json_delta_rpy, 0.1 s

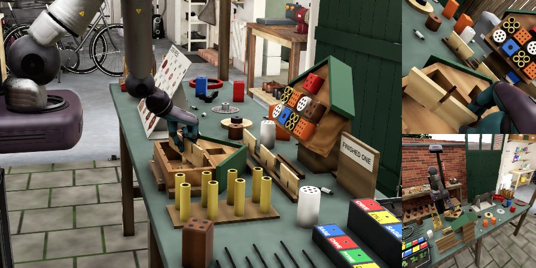R 431 119 87, 10 0 -99, 96 26 10, 0, tips 15 39 124, 23 55 125, 7 54 125, -9 41 57, -20 38 54. Base. Camera 158 -1192 561, 23 92 -31, 97 -23 2

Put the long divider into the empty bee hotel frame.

{"arm": {"position": {"x": 0.3, "y": 0.0, "z": -4.2}, "rotation": {"roll": 0.0, "pitch": -0.2, "yaw": -1.0}}}
